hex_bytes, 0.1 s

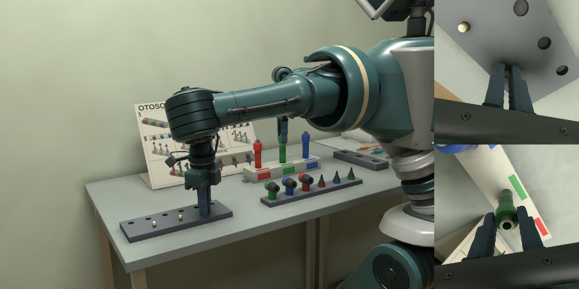R 208 317 1313, 0 100 1, 13 1 -99, 28. L -52 418 963, 0 100 0, 43 -1 90, 8. Base. Camera 1248, -1 24 97, 100 5 0

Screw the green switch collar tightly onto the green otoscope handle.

8028017A6800800800CD0800800800800800800F42800800800
